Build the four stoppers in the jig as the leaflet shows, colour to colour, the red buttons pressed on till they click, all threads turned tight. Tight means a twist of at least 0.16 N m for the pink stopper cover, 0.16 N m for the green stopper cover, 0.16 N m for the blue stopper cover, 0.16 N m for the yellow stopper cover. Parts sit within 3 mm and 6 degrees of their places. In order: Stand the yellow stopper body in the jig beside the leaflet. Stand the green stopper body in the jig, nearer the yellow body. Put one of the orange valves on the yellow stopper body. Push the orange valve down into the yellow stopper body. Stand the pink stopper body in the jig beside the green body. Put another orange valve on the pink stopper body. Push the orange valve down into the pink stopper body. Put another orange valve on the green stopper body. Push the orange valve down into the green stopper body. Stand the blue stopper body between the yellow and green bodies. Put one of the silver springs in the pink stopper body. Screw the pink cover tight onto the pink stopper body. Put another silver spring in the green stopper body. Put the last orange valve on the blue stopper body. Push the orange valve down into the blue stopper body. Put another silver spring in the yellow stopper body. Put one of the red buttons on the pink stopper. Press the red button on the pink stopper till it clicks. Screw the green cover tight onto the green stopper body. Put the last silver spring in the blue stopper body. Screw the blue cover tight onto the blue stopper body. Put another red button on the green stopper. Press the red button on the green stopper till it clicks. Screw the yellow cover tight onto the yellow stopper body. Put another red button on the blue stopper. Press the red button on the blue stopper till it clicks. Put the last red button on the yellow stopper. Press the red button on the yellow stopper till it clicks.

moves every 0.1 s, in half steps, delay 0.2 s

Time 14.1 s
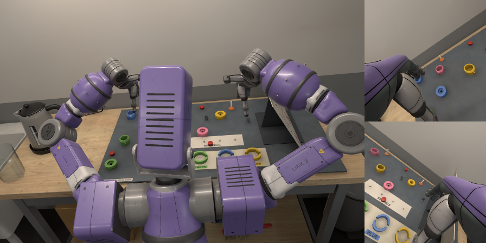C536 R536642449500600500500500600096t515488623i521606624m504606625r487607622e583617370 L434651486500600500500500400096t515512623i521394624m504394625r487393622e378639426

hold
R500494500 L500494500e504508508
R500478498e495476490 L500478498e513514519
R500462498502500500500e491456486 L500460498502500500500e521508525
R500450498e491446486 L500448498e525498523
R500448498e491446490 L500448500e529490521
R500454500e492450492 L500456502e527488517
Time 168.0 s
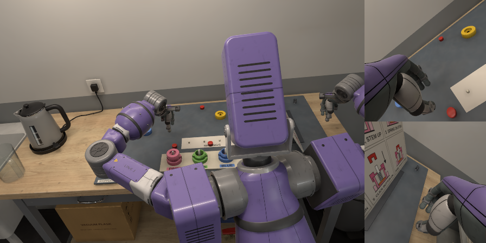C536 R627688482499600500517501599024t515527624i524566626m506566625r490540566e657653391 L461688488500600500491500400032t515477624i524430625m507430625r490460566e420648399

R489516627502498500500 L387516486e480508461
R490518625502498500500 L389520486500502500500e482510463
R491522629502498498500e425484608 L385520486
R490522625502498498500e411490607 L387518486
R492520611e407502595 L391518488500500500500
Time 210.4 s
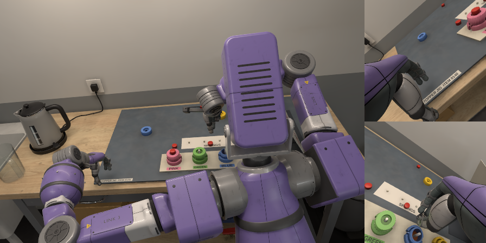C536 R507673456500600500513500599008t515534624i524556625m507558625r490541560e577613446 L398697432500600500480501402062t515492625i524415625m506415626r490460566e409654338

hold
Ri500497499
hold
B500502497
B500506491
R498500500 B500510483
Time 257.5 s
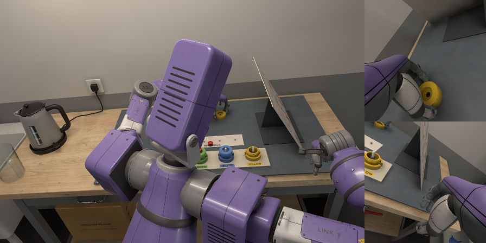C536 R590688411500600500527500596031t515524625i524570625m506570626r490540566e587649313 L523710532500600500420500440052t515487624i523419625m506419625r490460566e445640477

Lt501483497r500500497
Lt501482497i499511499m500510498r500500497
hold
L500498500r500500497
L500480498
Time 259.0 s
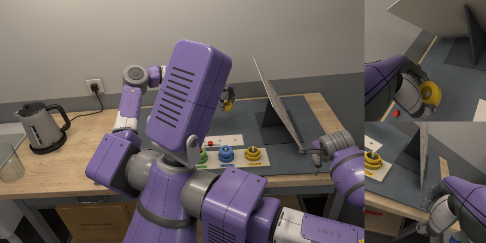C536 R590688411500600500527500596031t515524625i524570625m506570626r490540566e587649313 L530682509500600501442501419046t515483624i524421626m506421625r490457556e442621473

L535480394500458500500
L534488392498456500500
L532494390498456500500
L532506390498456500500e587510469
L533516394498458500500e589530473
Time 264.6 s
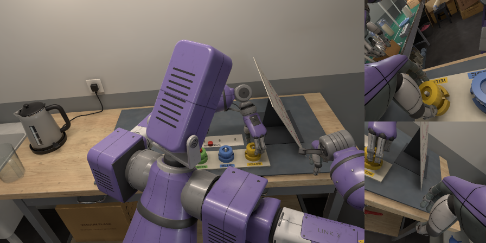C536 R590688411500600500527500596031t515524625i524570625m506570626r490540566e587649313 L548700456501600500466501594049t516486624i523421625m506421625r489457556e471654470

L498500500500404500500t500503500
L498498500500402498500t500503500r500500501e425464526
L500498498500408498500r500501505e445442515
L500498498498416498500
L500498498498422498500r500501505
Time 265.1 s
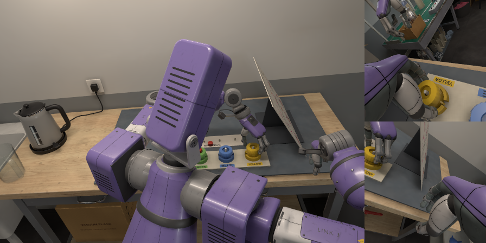C536 R590688411500600500527500596031t515524625i524570625m506570626r490540566e587649313 L548701456499600501420499560056t515488624i523417625m506418625r489457556e457650476

R500500500 L500498498498424500500r501501505e498468496
L500500498500422500500r501501505e506508500
L502500500500416500500e520528499
L502500502500406500500
L502500502500396500500
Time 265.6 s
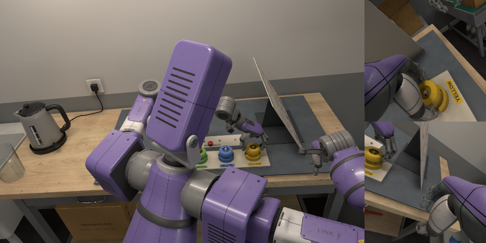C536 R590688411500600500527500596031t515524625i524570625m506570626r490540566e587650313 L548700455499600500401499490057t515489624i523417625m506417625r490459564e453640476

L502500500502392500500e579494472
L502500500502390500500
L502500500500390500500e590486453
L500500500500388502500
L500498500500388502500e583498444
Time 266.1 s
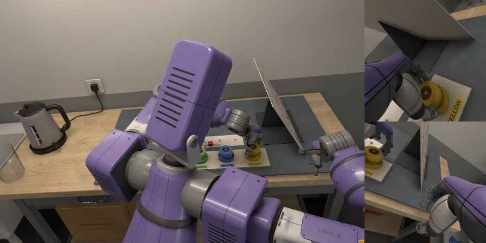C536 R590688411500600500527500596031t515524625i524570625m506570626r490540566e587649313 L548700455500600500450500413057t515489624i523417625m506417625r490459566e470642471

L500502498500388502500
L500500498502418502500
L500500498500464502500
L498500500
L498500500500500500500
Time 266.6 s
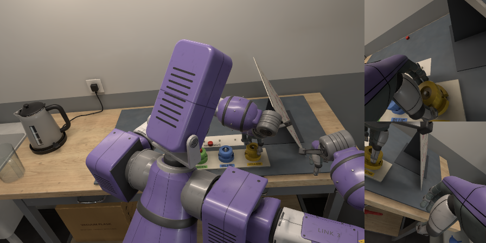C536 R590688411500600500527500596031t515524625i524570625m506570626r490540566e587649313 L548700455500600500542500409057t515489624i523417625m506417625r490459566e489643457

hold
Lt500499500i500501500
L502500500500502500500t500495500i500505500m500505500
L500500500500506500500
L500500500500534500500t500495500i500505500m500505500e481484515
L500502502500574500500t500501500i501500500m500501500e460464530
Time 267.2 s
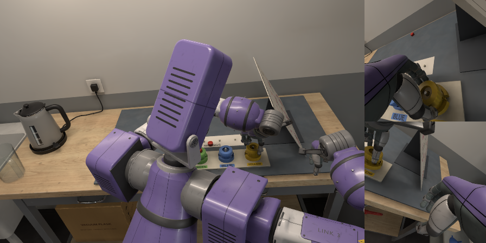C536 R590688411500600500527500596031t515524625i524570625m506570626r490540566e587649313 L548700455500600500545500411054t515488624i523419625m506419625r490459566e490644457

L500502500500600500500t500493499i500504499m500503499r500500499
L498502500500610500500t501484498i499507499m500507499r500500497e422476550
L500500500498610500500t501478496i499511499m500510498
L500500500498608500500r500500497e412492545
L500502500500610500500t500478496i499512499m500511498r500500497
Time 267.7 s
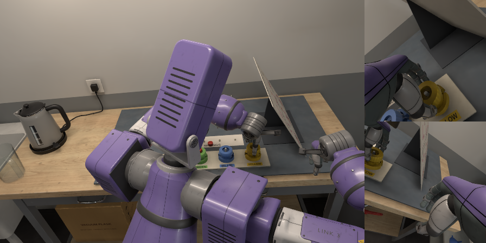C536 R590688411500600500527500596031t515524625i524570625m506570626r490540566e587649313 L548701455500600500488500401048t516485624i524422625m506422625r490459565e477637465

L498502500500608500500i499512498m500511497
L498500500498600500500t501479496r500500497e433512523
L500502500498590500500
L500502502498582500500r500499497
L500500502498580500500
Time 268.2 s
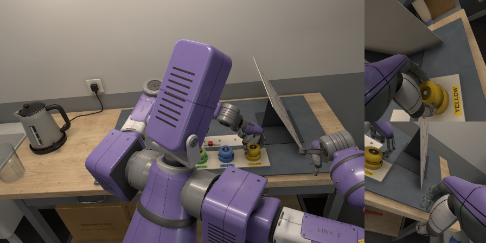C536 R590688411500600500527500596031t515524625i524570625m506570626r490540566e587649313 L548701455499600501406499466046t515483624i524422625m506423625r490459560e456638475

L502500502498578498500
L502500500500580498500r499499499e514570501
L502502500500590500500e538590492
L500502502500600500500t501483497i499509499m500508498r500499499
L500502500500606500500t500494500i500503500m500503500r501500500
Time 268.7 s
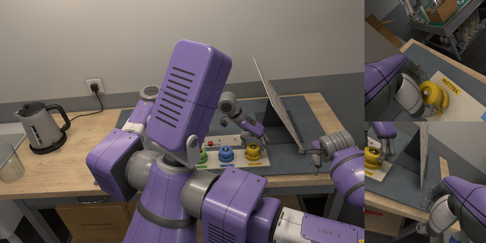C536 R590688411500600500527500596031t515524625i524570625m506570626r490540566e587649313 L548701455500600500406500533046t515484624i524423625m506423625r490458557e454648476

L500502500502602500500t500501500i500499500m500499500r501501501
L500500500502562500500t500501500i500499500m500499500
L500500500502510502500t500501500i500498500m500498500
L498500500502454502500t500501500i500498500m500497500
L498500500502414500500t499503500i500496500m500496500e420494534
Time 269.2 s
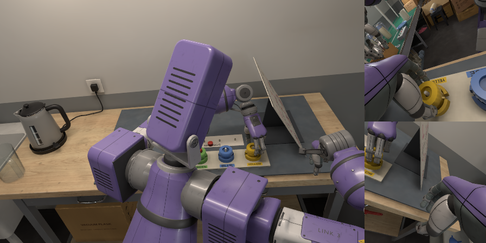C536 R590688411500600500527500596031t515524625i524570625m506570626r490540566e587649313 L548701455501600499468501595050t516486625i524421626m506422625r491458557e472658470

L498500500500402500500i500497500m500498500
L500498500500400500500t500503500m500499500r500500502e429468524
L500500500500406498500t500501500r500501505
L500498498500412498500r500501506
L500500498498414498500r500501505
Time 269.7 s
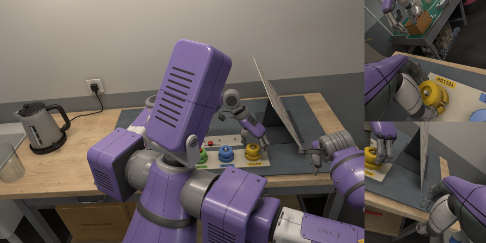C536 R590688411500600500527500596031t515524625i524570625m506570626r490540566e587649313 L548701456499600501415499552057t515489625i524417626m506418625r491458558e456654476

L500500500498412498500r499500504
L500500500500408500500m501499500
L502498500500404500500
L502498500500396500500
L502500500500392500500
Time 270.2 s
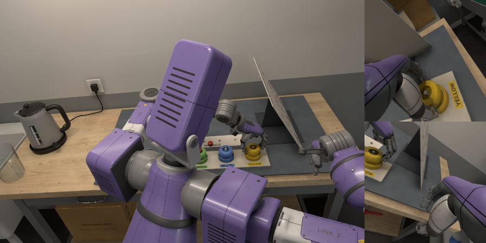C536 R590688411500600500527500596031t515524625i524570625m506570626r490540566e587649313 L548701455499600500404499472057t515490625i524417626m506418625r490459565e454647476

L502500500500390500500e592504461
L502500500500388502500
L500502498500392502500e587480447
L500502498500392502500e583454440
L500498500502392502500e575478440
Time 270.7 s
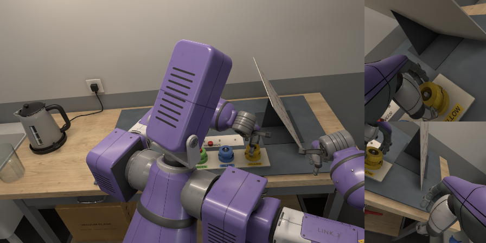C536 R590688411500600500527500596031t515524625i524570625m506570626r490540566e587649313 L548700456501600499472500404057t515490625i524417626m507417625r490459566e475648468

L500498498500422502500
hold
L498500502500494500500
hold
Lt500499500i500501500m500501500
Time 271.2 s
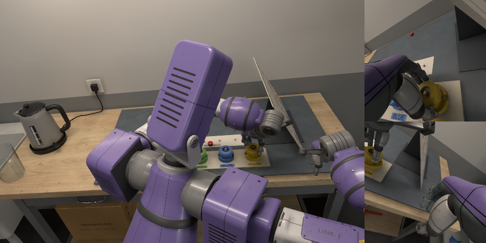C536 R590688411500600500527500596031t515524625i524570625m506570626r490540566e587650313 L548700455500600499545500411057t515490625i524417626m507417625r490459566e490644457

L502500498500504500500t500495500i500505500m500505500
L502500498500508500500
L500500500500538500500t500495500i500505500m500505500e479486517
L500502502500578500500t500496500i500502500m499500500e454466534
L498502500500604500500t500495499i499503499m500503499
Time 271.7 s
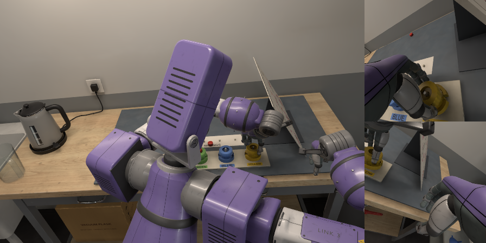C536 R590688411500600500527500596031t515524625i524570625m506570626r490540566e587650313 L548701455500600500543500410051t515486625i524421626m507420625r490459566e490644457

L498502500500610500500t500486498i499507499m500506499r500500497e422476550
L500502500500610500500t501479496i499511498m500510498
L500500500500608500500m500510498r500500497e412496545
L498500500498608500500t501479496i499513499m500511498r500500497e410498539
L498502500498610500500
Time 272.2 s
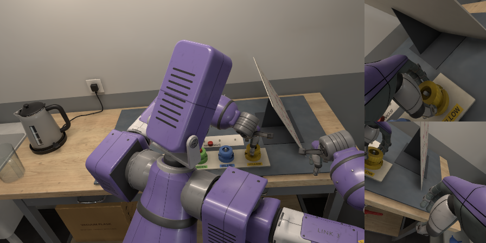C536 R590688411500600500527500596031t515524625i524570625m506570626r490540566e587650313 L548701455499600500456500410047t516484624i524422625m506422625r490459563e472638469

L500502500498600498500r500499497
L500502500498590498500e455512514
L500502502498584500500i499512498r500499497
L500500502500578500500
L502500500500574498500
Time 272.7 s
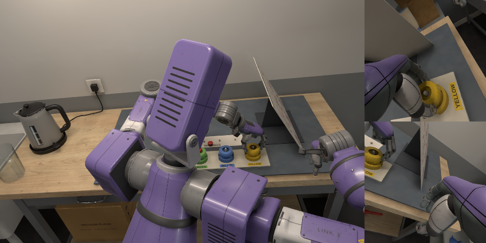C536 R590688411500600500527500596031t515524625i524570625m506570626r490540566e587649313 L548701455500600500401500483046t515484624i524423626m506422625r490458559e454639476

L502500500500580500500t501478496r500499498e514570501
L502500500500592500500e538592492
L500502502500600500500t501483497i499509498m500508498
L500502502500606500500t500494500i500503500m500503500r500500501
L500502500500600500500t500501500i500499500m500499500r500501501
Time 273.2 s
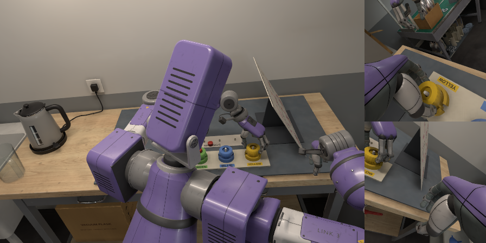C536 R590688411500600500527500596031t515524625i524570625m506570626r490540566e587650313 L548701455500600500417500556046t515484624i524423626m506423625r490457556e457654476

L500500498500562500500t500501500i500499500m500499500r500501501
L500500500502510500500t500501500i500498500m500498500
L498500502504454502500t500501500i500497500m500497500
L498500502502412502500t499504500i500495500m500496500r500500502e420492534
L498498500500400500500t500503500r500501505
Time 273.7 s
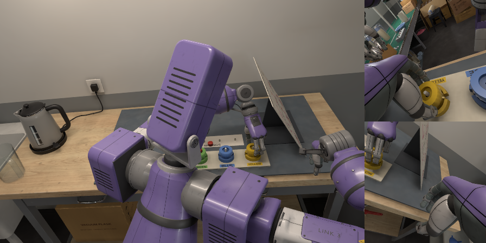C536 R590688411500600500527500596031t515524625i524570625m506570626r490540566e587650313 L548701455501600499469501595050t516487625i524421626m506421625r490458557e472658470

L500498500500404498500i499498500r500502506
L500500498500408498500i499500500r500501505e447462517
L500500498500412498500r500500504
L500500498498414500500t500499500e488476503
L500498500498412500500
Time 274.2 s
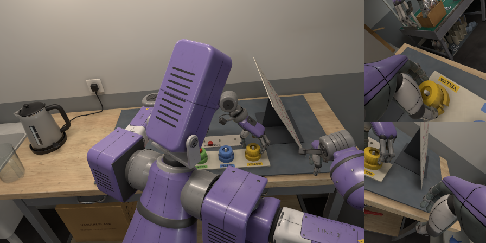C536 R590688411500600500527500596031t515524625i524570625m506570626r490540566e587650313 L548701456500600501407500537058t515490625i524417626m506417625r490460563e454653477

L502500500500410500500
L502500500500404500500
L502500500500394500500
L502500500502390500500r500501501e581494472
L502500500502392500500
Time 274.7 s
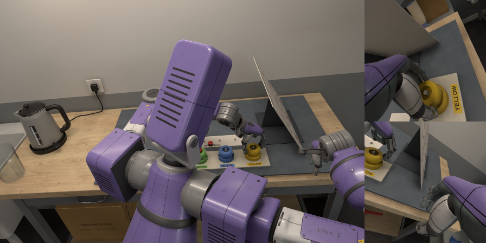C536 R590688411500600500527500596031t515524625i524570625m506570626r490540566e587649313 L548701455499600500406499465057t515489625i523417626m506417625r490459565e457648476

L500500500500390500500e590498455
L500502498500388502500e591472445
L500500498500390504500e585450438
L500498500500390502500e577474438
L500498500502424500500
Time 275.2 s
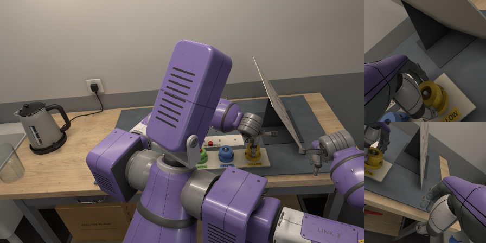C536 R590688411500600500527500596031t515524625i524570625m506570626r490540566e587650313 L548701455501600499491500400057t515489625i523417626m506417625r490460566e479646466

L500502498500466502500
hold
hold
L500498500500504500500m500501500
L500498500500514498500t500495500i500506500m500505500
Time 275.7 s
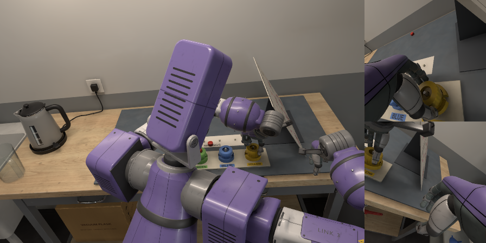C536 R590688411500600500527500596031t515524625i524570625m506570626r490540566e587649313 L548701455500600500546500411057t515489625i523417626m506417625r490460566e490644456

L500500500500552498500i500510500
L500502502500588500500i500505500m500505500e446474541
L498502500500606500500t499500500i500500499m500501500
L498502498500610500500t500491499i500503499m500503499r500499498e422480548
L498502500500610500500t500482497i500508499m500507498r501500497
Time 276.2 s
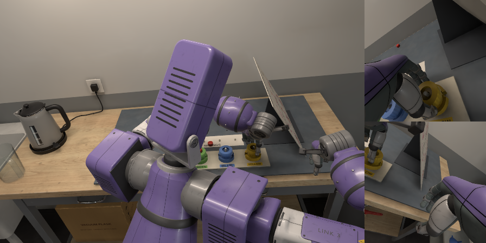C536 R590688411500600500527500596031t515524625i524570625m506570626r490540566e587649313 L548701455500600500520500402049t516486625i524422626m506421625r490460566e484641462

L498500500500608500500t501478496i499511499m500510498e412500543
L500500500498606500500r500500497
L500500500498606500500t501479496i499513498m500512497r500500497e427506526
L500502502498598500500r500500497e441494517
L500502502498582500500r500500497
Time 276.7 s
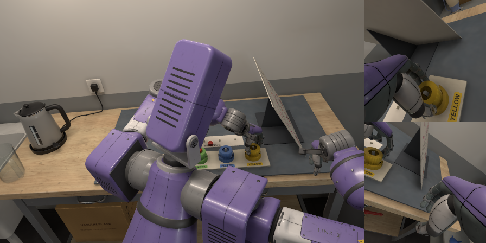C536 R590688411500600500527500596031t515524625i524570625m506570626r490540566e587649313 L548701455499600500421500439046t516484624i524422625m506422625r490460563e462639473

L500500502498578498500
L500500502500576498500r500499497
L502500502500574500500
L502500500500580500500
L502500500500590500500t502478495r500499499e538574492
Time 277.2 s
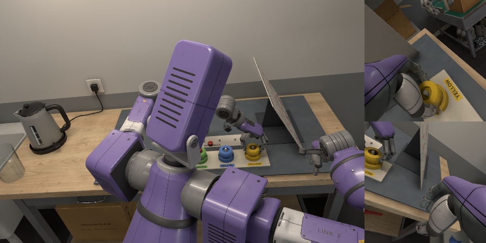C536 R590688411500600500527500596031t515524625i524570625m506570626r490540566e587650313 L548701455500600500401500516046t515484624i524423625m507423625r490460558e453641476

L500502500500598500500t501484498i499508499m500508499
L500502500500604500500t500495500i500502500m500502500
L500500498500600500500t499500500i500499500m500499500r500501501
L500500498500558500500t500501500i500499500m500499500
L500498500500506500500t500501500i500498500m500498500
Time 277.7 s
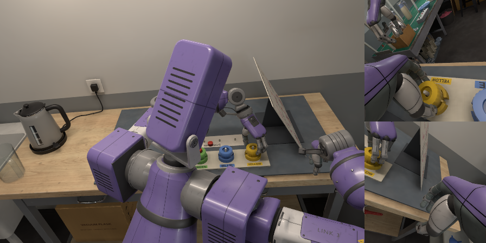C536 R590688411500600500527500596031t515524625i524570625m506570626r490540566e587649313 L548701456500600500447500584047t516485625i524423626m507422625r490458556e466656473

L498500502502448502500t500502500i500498500m500497500e451492523
L498500502502410502500t499503500i500496500m500496500
L498500500500400500500m500498500e416474532
L500500498500402498500r500500501e433452521
L500498498500412498500r500501504
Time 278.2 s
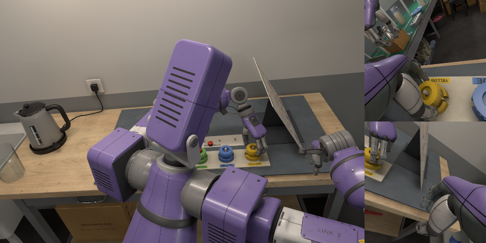C536 R590688411500600500527500596031t515524625i524570625m506570626r490540566e587649313 L548701456499600500438499578054t516488625i524419626m507419625r490459557e463655474

L500498498500418498500m500499500r500501506
L498504498498420500500r500500506
L500500498500418500500e504502500
L500498500500412500500t500499500r500500502e516534499
L500498502500406498500
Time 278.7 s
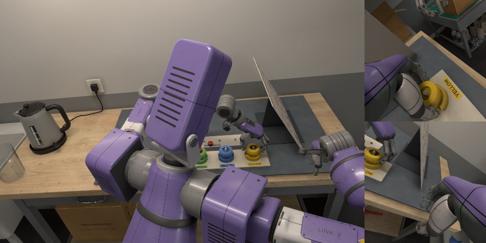C536 R590688411500600500527500596031t515524625i524570625m506570626r490540566e587649313 L548701455500600500400500508057t515490625i524417626m507417625r490460563e452643476

L502498500500398500500r500500501
L502500500500394500500
L502500500500390500500e590490463
L502500500500386502500e598488453
L500500500502388502500e593492447
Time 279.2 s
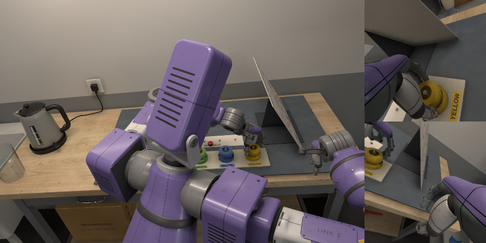C536 R590688411500600500527500596031t515524625i524570625m506570626r490540566e587649313 L548701455500600499431500427057t515489625i524417626m507417625r490460566e464648474

L500500498500390502500e587470439
L500500498500390502500e579478438
L500498498500416502500
L498502498500462502500
hold
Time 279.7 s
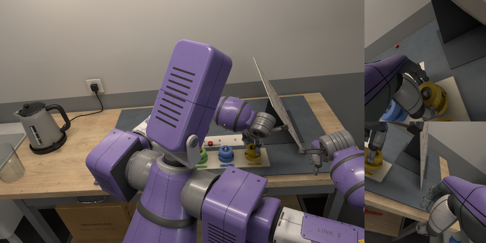C536 R590687411500600500527500596031t515524625i524570625m506570626r490540566e587649313 L548701455501600500519500402057t515489625i524417626m507417625r490460566e487643459

hold
hold
L502500500500504500500t500495500i500505500m500505500
L500500500500514500500t500491500
L500500500500550500500t500496500i500505500m500505500e473478521
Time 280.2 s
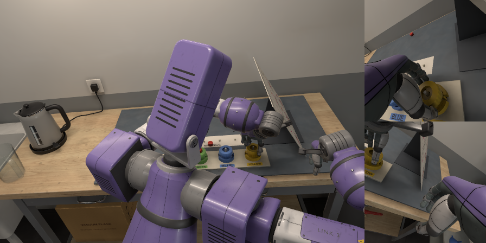C536 R590688411500600500527500596031t515524625i524570625m506570626r490540566e587649313 L548701455500600500545500411057t515489625i524417626m507417625r490460566e490644457

L500502500500586500500t500500499i499501500m500501500e450464537
L498502500500606500500t500493499i499505499m500504499r500500499
L498502500498608500500t501483497i499508499m500508498r500500497e422480548
L500502500498608500500t501478496i499511498m499510497
L500502500500610500500r500500497e412496543
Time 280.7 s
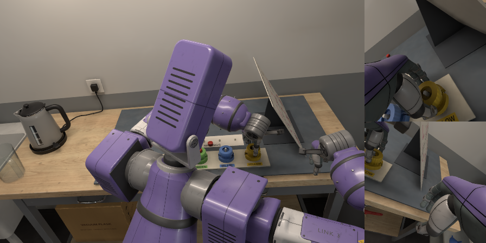C536 R590688411500600501527499596031t515524625i524570625m506570626r490540566e587649313 L548701455500600500490500401049t515485624i524421625m507421625r490460566e480639464

L498502500500608500500t501478496i499512499m500511498r500500497
L498500500500606500500
L500502500498596500500t501479496r500500497e441508519
L500502500498588500500
L500502502498580500500i499512498r500499497
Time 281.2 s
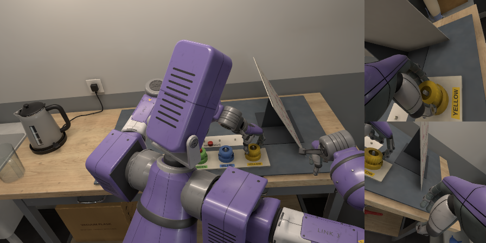C536 R590688411500600500527500596031t515524625i524570625m506570626r490540566e587650313 L548702455499600501410500456046t515483624i524422626m506422625r490460561e458638474

L500502502498576500500
L502502502500576500500
L502502500500580500500r500499499e520562499
L502502500500590500500e540574490
L500502500500600500500t501486498i499507499m500507499
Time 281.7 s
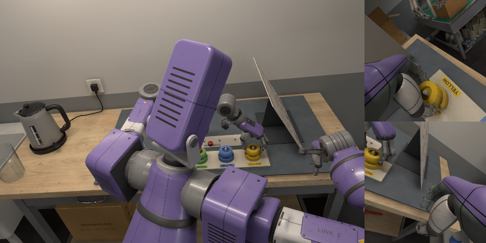C536 R590688411500600500527500596031t515524625i524570625m506570626r490540566e587649313 L548702455500600500405499531046t515483624i524422626m506422625r490459557e453644476

L500502500500606500500t500497500i500502500m500502500
L500502500500594500500t500501500i500499500m500499500r500501501
L500500500500552500500t500501500i500499500m500499500
L500500500502502502500t499501500i500498500m500498500
L498500500502444502500t499501500i500497500m500497500e447490527
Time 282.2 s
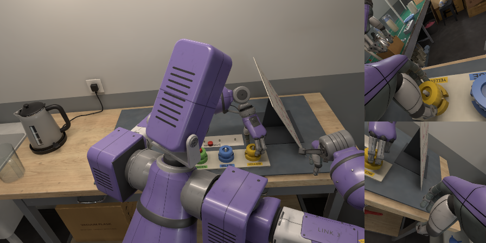C536 R590688411500600500527500596031t515524625i524570625m506570626r490540566e587649313 L548702455500600499462501593049t516486625i524421626m506422626r490458557e470657470

L498500500502408500500t499503500i500496500m500496500
L498498500500400500500t499503500m500498500r500500501
L500496500500404498500i500499500m500499500r500501504e437454519
L500498500500412498500r500501506
L500500498500420498500r500501506
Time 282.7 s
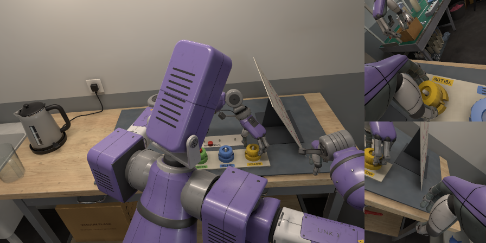C536 R590688411500600500527500596031t515524625i524570625m506570626r490540566e587650313 L548702455499600501429499570056t516488625i524417626m506418625r490459557e458654475

L500502498498422500500r500500504e490472501
L500500498498416500500t500499500e504512500
L500500500500410500500r500500501e522532497
L502498500500402498500r500500501
L502498500500394498500
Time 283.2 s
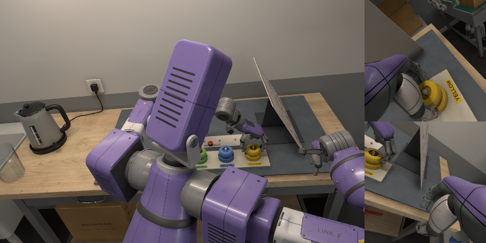C536 R590688411500600500527500596031t515524625i524570625m506570626r490540566e587649313 L548702455499600500401499490058t515490625i524417626m506417625r490460565e453646477

L502498500502392500500
L502500500500390502500e592488461
L502500500500390502500e594488453
L500500500502390502500e589472445
L500502498500390502500e585468440
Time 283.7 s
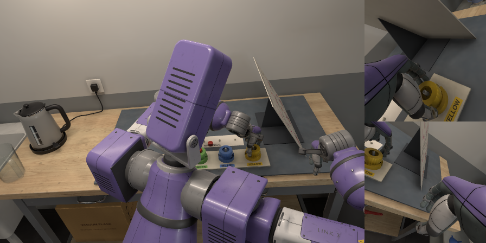C536 R590688411500600500527500596031t515524625i524570625m506570626r490540566e587650313 L548702455501600499452500412057t515489625i524417626m506417625r490460566e470648471

L500498500500392502500
L500500498500424502500
L500500498500468502500
hold
hold
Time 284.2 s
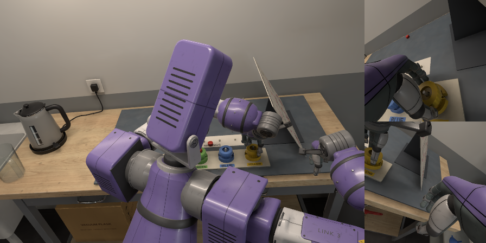C536 R590688411500600500527500596031t515524625i524570625m506570626r490540566e587649313 L548702455500600500542500409057t515489625i524417626m506417625r490460566e489645458

L500500500500504500500i500501500m500501500
L500500500500508500500t500494500i500506500m500507500e494492504
L500502500500520500500t500489500i500512500m500511500e488486509
L500504500500530500500t500493499i500503499m500503499
L500504500500534500500t501485498i499505499m500506498r500500497
